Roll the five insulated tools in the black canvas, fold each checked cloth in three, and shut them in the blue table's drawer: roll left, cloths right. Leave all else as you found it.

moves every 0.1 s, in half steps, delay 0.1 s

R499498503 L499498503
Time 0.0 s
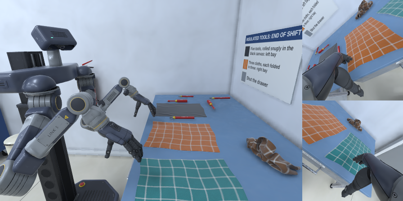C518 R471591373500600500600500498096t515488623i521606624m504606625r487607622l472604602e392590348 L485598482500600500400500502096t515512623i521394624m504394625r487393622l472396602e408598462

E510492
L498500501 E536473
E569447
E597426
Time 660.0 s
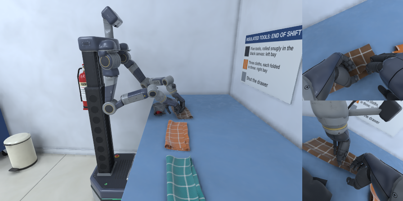C518 R534607516515595526598483507032t515524624i521570626m504570625r487571622l473573609e428589503 L545612531479594474403476493022t515471624i521435625m504435625r488435622l472432609e486574606

R490486494
R490486494t500499500i500501500
R492486496
R492488496
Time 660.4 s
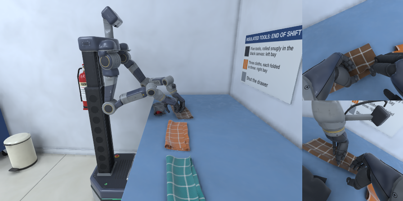C518 R532604514515595526598483506033t515523624i521571626m504571625r487572622l473573609e427589504 L545612531479594474403476493022t515471624i521435625m504435625r488435622l472432609e486574606

R494490496 Lr500499500
R496492498
hold
hold
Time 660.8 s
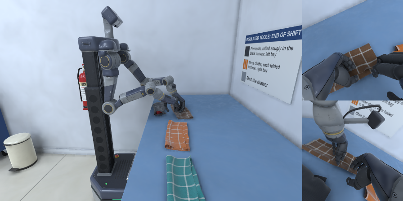C518 R531602514515595526598483507034t515523624i521571626m504571625r487572622l473573609e427589504 L545612531479594474403476493022t515471624i521435625m504435625r488434621l472432609e486574606

hold
R498498500498500498500m500501500l499501500 L498498500
R500494498t500499500r500501500 L498496500
R500490494498502498500l500501500 L498490502
R502488490498504496500i500501500m500501500l500501500 L498486502
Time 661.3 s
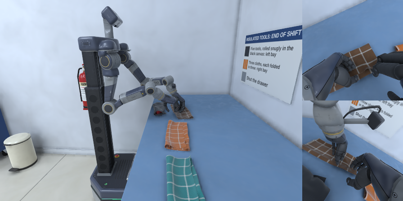C518 R532602513516596525598482507034t515522624i521571626m504572625r487572622l472574609e427589504 L545611531479594474403476493022t515471624i521435625m504435625r488434621l472432609e486574606

R502484488498504496500 L500482502
R505482484496504496500t500499501m500501500r500501500l500501500 L498478504t500501500i500499500m500499500r500499500l500499500e512492506
R509480480494506494500 L501470514502502496500
R513480479492506492500t500499500i500501500m500501500r500501500l500501500 L505464526502506490500t500503500i500498500m500498500r500498500l500497500
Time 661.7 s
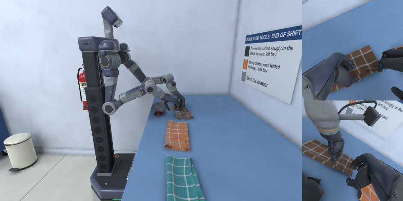C518 R533599510519596522598479504036t514521625i521572626m504573625r487573622l473575609e428590503 L545607532479594474403477494023t515472624i521434625m504434625r488433622l472432609e487573607

R519480477492506490500l500501500 L512458548503508486500t500502500i500498500l500498500
R523480475492508490500t501499500i500502500m500501500r500501500l500502500 L516454565503508484500t500503500i500497500m500497500r500498500l500497500
R527480475492508490500m500501500l500501500 L517452577503508484500m500498500
R529480479492506490500t500498500m500501500r500501500l500501500 L517452583503508484500i500498500m500498500r500498500l500498500
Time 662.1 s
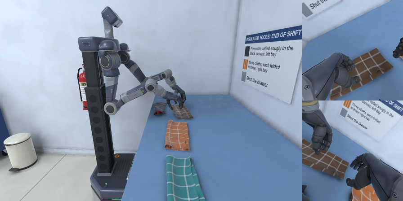C518 R538594504527595514596473500039t515520625i521574626m504574625r487574622l473577609e431590502 L549598543488597477401488499028t515475624i521432625m504431625r488431622l472429609e486574613

R527482485492506490500t500499500m500501500r500501500 L515454582503506484500
R526484491492506492500t500499500i500501500m500501500r500501500l500501500 L513458578505502484500t500501500i500499500m500499500l500499500e481504541
R526484493492504492500r500501500 L509460578505502484500r500499500e479502541
R526486495494504490500t500499500m500501500r500501500l500501500 L509462578503502484500t500502500i500499500m500499500r500499500l500499500
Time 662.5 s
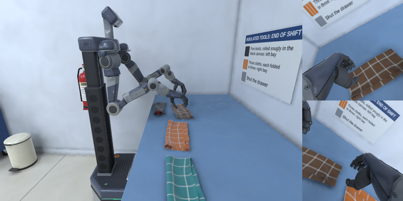C518 R545591501533594507594467498041t515519625i521575626m504575625r487575622l473577609e435590500 L553588561500598481400500502031t515476624i521430625m504430625r487429622l472427609e481576622

R526488495494504490500 L507464580503500486500l500499500
R524488495492504492500t500499500i500501500m500501500r500501500l500501500 L507466582505500486500i500499500m500499500r500499500l500499500
R522490497494504492500 L505470574505502486500m500499500l500499500
R518492499496502492500 L504476562504502488500
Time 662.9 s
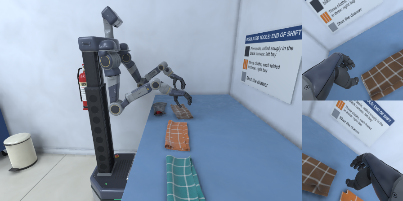C518 R551588499539592501592461497043t515518625i521576626m504576626r487576622l473578609e439590499 L555581579511598484401512503034t514477624i521429625m504429625r487428622l472426609e474577629

R512494500496502494500 L502482546502500492500
R508496500 L499488532502500496500e493498514
L499494516
R500498500
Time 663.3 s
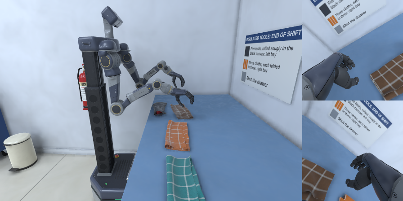C518 R554587499542591499591458497043t515518625i521576626m504576626r487576622l473578609e441590498 L556577588516598485402517504034t514477624i521429625m504428625r487428622l473426609e470578633

hold
hold
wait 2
B498499500
B494495499
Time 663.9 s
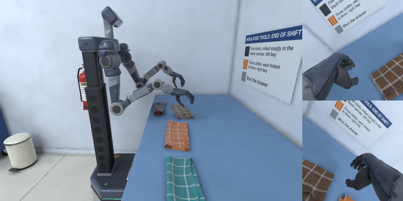C518 R554587499542591499591458497043t515518625i521576626m504576626r487576622l473578609e441590498 L556577588516598485402517504034t514477624i521429625m504428625r487428622l473426609e470578633

B487490498
B480484498
B473479498
B468474497
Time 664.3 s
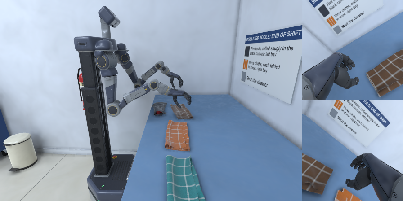C518 R547587494542591498591458496043t515518625i521576626m504576626r487576622l473578609e435590494 L550577583516598485402517504034t514477624i521429625m504428625r487428622l473426609e465578629

B463470496
B458467495
B454464495
B450461494
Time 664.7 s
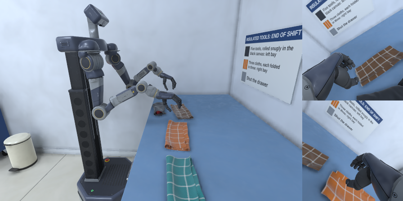C518 R529587479542591498591458495043t515518625i521576626m504576626r487576622l473578609e418590482 L532577568516598485402517506034t514477624i521429625m504428625r487428622l473426609e449578616

B448459494
B446458494
B446457494
B446457494
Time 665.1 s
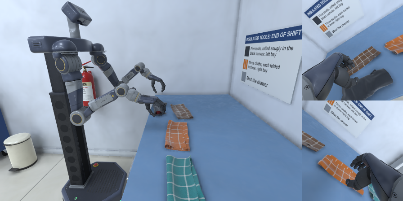C518 R503587460542591497590458493043t515518625i521576626m504576626r487576622l473578609e393590465 L508577548516598485402517508034t514477624i521429625m504428625r487428622l473426609e427578599

B447458495
B449460495
B452462495
B456465495
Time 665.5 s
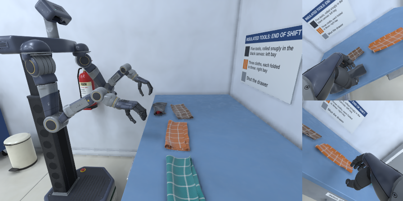C518 R477587441542591497590458492043t515518625i521576626m504576626r487576622l473578609e367590448 L484577529515598485402517509034t514477624i521429625m504428625r487428622l473426609e403578581

B460468495
B465472496
B470477497
B477482497
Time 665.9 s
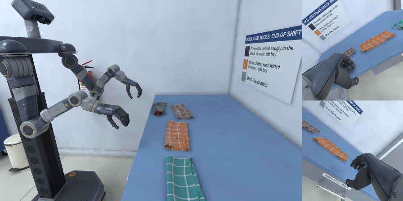C518 R458587427542591496590458491043t515518625i521576626m504576626r487576622l473578609e348590435 L466577516515598485402517510034t514477624i521429625m504428625r487428622l473426609e385578568

B483486498
B490492499
hold
hold
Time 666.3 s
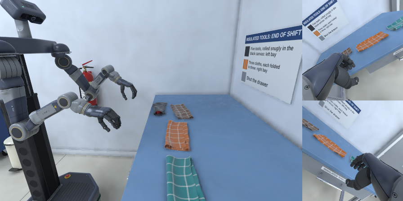C518 R451587422542591496590458490043t515518625i521576626m504576626r487576622l473578609e339590430 L459577510515598485402517511034t514477624i521429625m504428625r487428622l473426609e377578562

hold
hold
hold
hold
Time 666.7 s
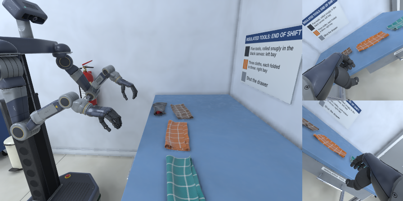C518 R452587423542591496590458490043t515518625i521576626m504576626r487576622l473578609e339590430 L460577511515598484402517511034t514477624i521429625m504428625r487428622l473426609e377578562

hold
hold
hold
hold
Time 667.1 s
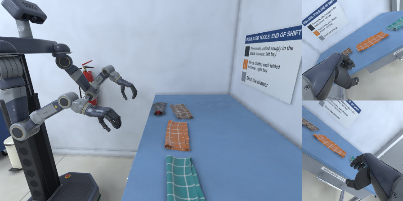C518 R452587422542591496590458490043t515518625i521576626m504576626r487576622l473578609e338590430 L460577511515598484402517511034t514477624i521429625m504428625r487428622l473426609e377578562

R498500500 L498500500
R498508500e502510500 L498508500e502510500
R498524500e502524500 L498524500e502524500
R498538500e500536500 L498538500e500536500
R498548500e496540500 L498548500e494544499
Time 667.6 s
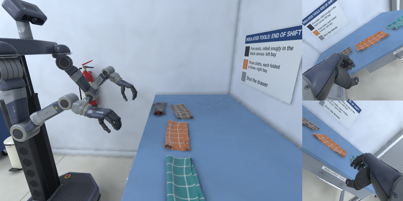C518 R451590422542591496590458490043t515518625i521576626m504576626r487576622l473578609e338592430 L460580511515598484402517511034t514477624i521429625m504428625r487428622l473426609e377581562

R498548500e498542500 L498548500e496544498
R498542498e500542500 L498542500e500542498
R498540498e502540500 L498540500e500540500
R498538500e502540500 L498538498e502538500
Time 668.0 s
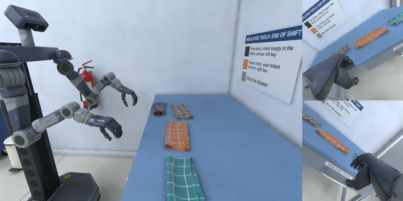C518 R452600422542591496590458490043t515518625i521576626m504576626r487576622l473578609e338601430 L460590511515598484402517511034t514477624i521429625m504428625r487428622l473426609e376590562

R498538500e502540500 L498538500e502538500
R498536500e502540498 L498536500e502538500
R498532500e504540498 L498532500e504536502
R498522500e510536497 L498522500e510530503
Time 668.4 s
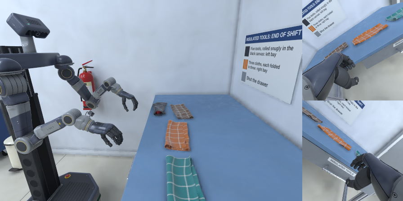C518 R451609422542591496590458490043t515518625i521576626m504576626r487576622l473578609e338610430 L460599511515598484402517511034t514477624i521429625m504428625r487428622l473426609e376599562

hold
hold
hold
hold
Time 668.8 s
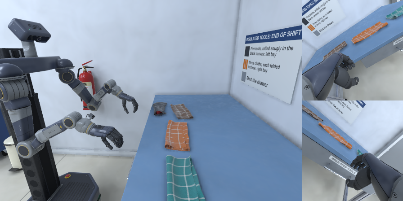C518 R452612422542591496590458490043t515518625i521576626m504576626r487576622l473578609e339615430 L460602511515598484402517511034t514477624i521429625m504428625r487428622l473426609e377603562

hold
R502506500
R506514501t500501500i500499500m500499500r500499500l500499500
R513522505
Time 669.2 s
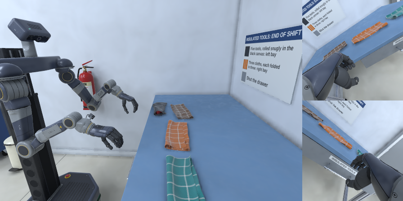C518 R452612422542591496590458490043t515518625i521576626m504576626r487576622l473578609e338614430 L460602511515598484402517511034t514477624i521429625m504428625r487428622l473426609e377603562

R517530506i500498500r500498500l500498500
R521538506t500506499i500496499m500498499r500498500
R525544503t500503500m500497500r500497500l500498500
R526546503t500504500i500497500m500499500l500498500
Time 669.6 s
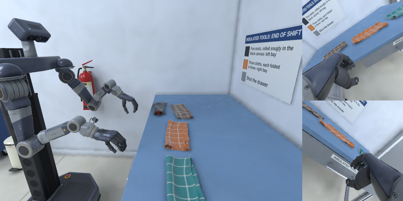C518 R456619424542591496590458490039t515520624i521574626m504575625r487575622l473577609e339614430 L460602511515598484402517511034t514477624i521429625m504428625r487428622l473426609e377603562

R524546501t500500501i500499500m500498500r500498500l500498500
R524546499t500503499i500499500
R524546499t500499500i499500500
R520542500i500501500
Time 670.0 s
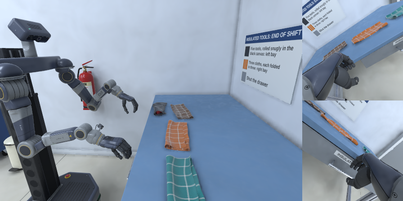C518 R462630424542591496590458490033t515523625i521571625m504572625r487572622l473575609e341614429 L460602511515598484402517511034t514477624i521429625m504428625r487428622l473426609e377603562

R516534498
R512524497
R508516497
hold
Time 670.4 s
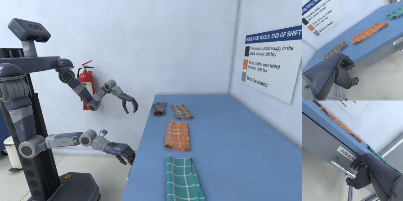C518 R466638424542591496590458490035t515522625i521572625m504572625r487572622l473574609e344614428 L460602511515598484402517511034t514477624i521429625m504428625r487428622l473426609e377603562

hold
hold
R502506500i500499500m500499500l500499500
R506514499t500502500i499500500m500501500
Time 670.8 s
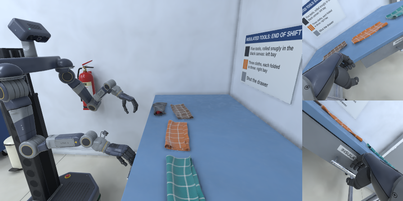C518 R466639423542591496590458490035t515522625i521572625m504572625r487572622l473574609e344614428 L460602511515598484402517511034t514477624i521429625m504428625r487428622l473426609e377603562

R506516499t500501500i500499500m500499500
R506514499t500501500i500501500m500500501r500499500
R506514499i500499500m500499500
R506512499m500499500
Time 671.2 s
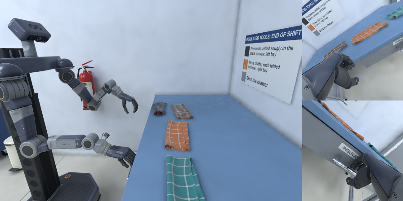C518 R468642423542591496590458490033t515523625i521571625m504571625r487572622l473574609e345614428 L460602511515598484402517511034t514477624i521429625m504428625r487428622l473426609e377603562

R504506500
hold
R498500500
hold
Rt500501500r500499500l499498500
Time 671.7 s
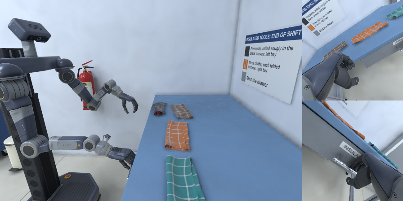C518 R469644423542591496590458490032t515523625i521570625m504570625r487571622l473574609e346613428 L460602511515598484402517511034t514477624i521429625m504428625r487428622l473426609e377603562

Ri500499500m500499500
Rt500502500i500497500m500497500r500498500l500497500
Rt500506499i500498500m500499500r500498500
R500498500t500504500i500498500m500497500r500497500l500497500
Rt500503499m500499500r500497500l500497500
Rt501510498i500495499m500496499
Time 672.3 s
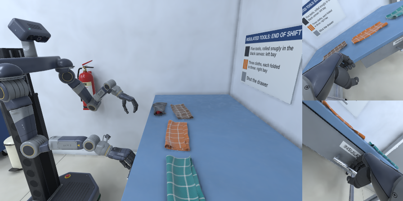C518 R469644423542591496590458490025t515528624i521568625m504568625r487568622l473570609e346613428 L460602511515598484402517511034t514477624i521429625m504428625r487428622l473426609e377603562

Rt500501500i500499500m500499500
Rt500507498i500497499m500498499
Rt499495501i500500501m500499500
Rt499498501i500498500m500497500r500497500l500497500
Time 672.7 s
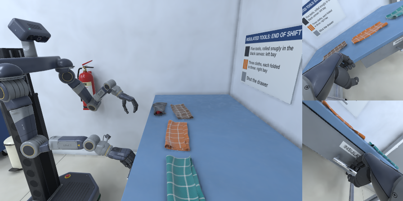C518 R469644423542591496590458490015t516534623i521564624m504565625r487566621l473568609e346613428 L460602511515598484402517511034t514477624i521429625m504428625r487428622l473426609e377603562

Rt500498500i500501500m500500501
R500498500t501509498i500497499m500498500
Rt500501500i501500500m500499500
Rt501507498i500496499m500498499
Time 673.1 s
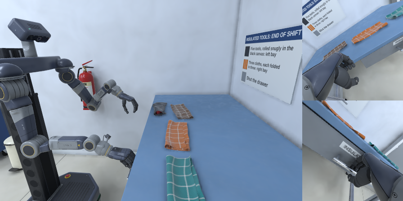C518 R470644423542591496590458490012t516536623i521563624m504563625r487563621l473565609e346613428 L460602511515598484402517511034t514477624i521429625m504428625r487428622l473426609e377603562

R498498498t501513496i500492498m500496498
Rt499498502i500498501m500497501r500497500l500497500
Rt499491503i500505502m500501501r500496500l500496500
Rt500499500i500501500m500501500
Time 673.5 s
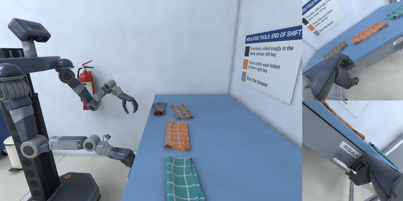C518 R470644423542591496590458490007t516538623i521560625m504560625r487562622l473563609e346613427 L460602511515598484402517511034t514477624i521429625m504428625r487428622l473426609e377603562

Rt500498500i500498500m500499500r500499500l499500500
Rt500502500i500496500m500496500l500498500
R500498500t499500501i500497500
Rt500501500i500499500m500500499r500499499
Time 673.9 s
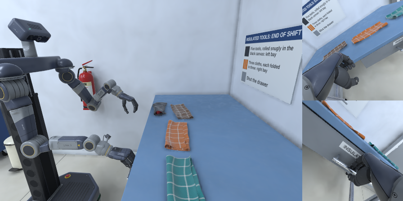C518 R470644423542591496590458490008t515536624i521559625m504559625r487561622l472561609e346613427 L460602511515598484402517511034t514477624i521429625m504428625r487428622l473426609e377603562

Rt501508497i500497498m500499499r500498499
Rt502516494i499492497m500496498r500498499
Rt502518493i499490497m500495499l500496500
Rm500495499r501497499l500498499
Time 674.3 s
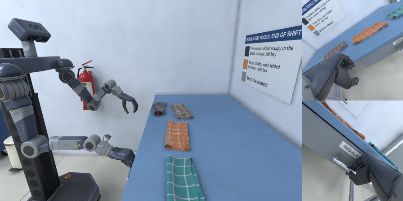C518 R470644423542591496590458490000t516542622i521557624m504557624r487560621l472560609e347613427 L460602511515598484402517511034t514477624i521429625m504428625r487428622l473426609e377603562

Ri500491497l501497499
Rt501515494l501497499
Rl500498500
Rt501516494i499491497
Rm500497498l501497499
Ri499490496m500496498
R498496500
Rt502516493i500490496l501498500
Rt502517493
R492496501
R488496501
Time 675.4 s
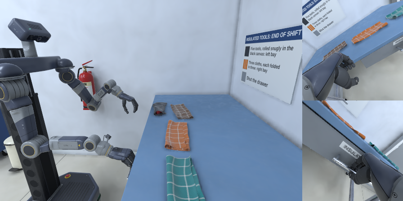C518 R470644423542591496590458491000t515542623i521555624m504555624r488559621l473559610e347613427 L460602511515598484402517511034t514477624i521429625m504428625r487428622l473426609e377603562

R480496502
R474496503
R468496503
R464496504
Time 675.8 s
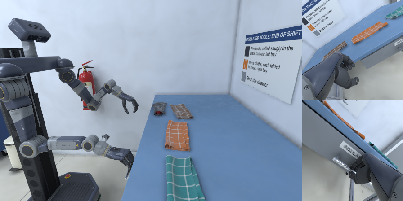C518 R467644423542591495590458491000t516543623i521555624m504555624r488559621l473560610e344614428 L460602511515598484402517511034t514477624i521429625m504428625r487428622l473426609e377603562

R460496504
R462496504
R466496504
R472496503l500497499
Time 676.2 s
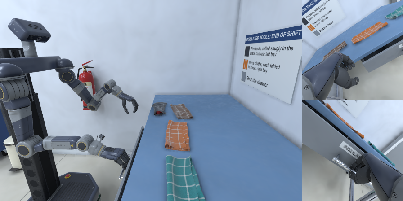C518 R460644424542591495590458491000t516542623i521555624m504555624r488559621l473560610e337615431 L460602511515598484402517511034t514477624i521429625m504428625r487428622l473426609e377603562

R478496502
R484496502
hold
hold
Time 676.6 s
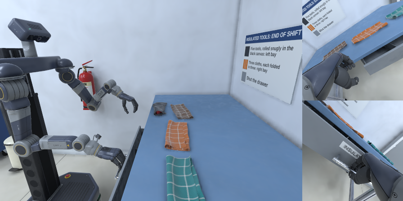C518 R455644425542591496590458491000t515542623i521555624m504555624r488559621l472559609e332615432 L460602511515598484402517511034t514477624i521429625m504428625r487428622l473426609e377603562

hold
R490496501
R482496502
R472496503
R464496504
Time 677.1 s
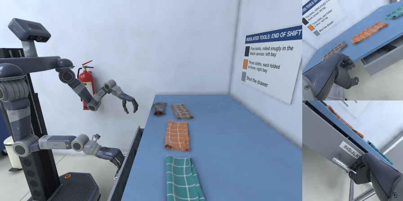C518 R454644425542591495590458491000t515542623i521555624m504555624r488559621l472559609e331615433 L460602511515598484402517511034t514477624i521429625m504428625r487428622l473426609e377603562

R454496505 L496498500
R448496506
R444496506r499499500l501497499
R444496506
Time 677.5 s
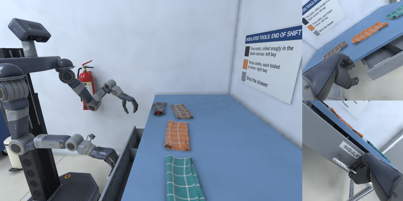C518 R445644426542591496590458491000t515542623i521555624m504555624r488559621l472559609e323614437 L460602511515598484402517511034t514477624i521429625m504428625r487428622l473426609e377603562

R446496506
R448496506
R446496506
R446496506
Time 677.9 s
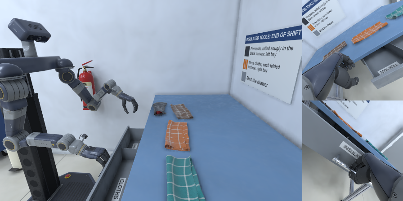C518 R434644427542591496590458491000t515542623i521555624m504555624r487559621l472559609e312611441 L460602511515598484402517511034t514477624i521429625m504428625r487428622l473426609e377603562

R446496506
R446498504e454478519
R446498506
R446498506
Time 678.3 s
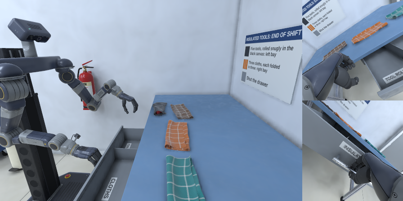C518 R423644428542591496590458491000t516543623i521555625m504555624r487559621l472559609e301607444 L460602511515598484402517511034t514477624i521429625m504428625r487428622l473426609e377603562

R446498504r501498499l501498499
R448498506
R454498505
R460498504
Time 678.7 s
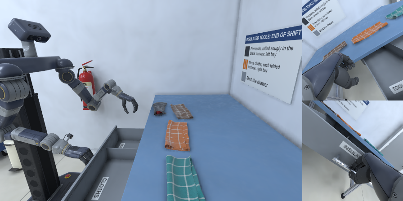C518 R412644429542591496590458491000t516543623i521555624m504555624r487559621l473560609e291601445 L460602511515598484402517511034t514477624i521429625m504428625r487428622l473426609e377603562

R470498503
R480498502l500499500
R488496501
hold
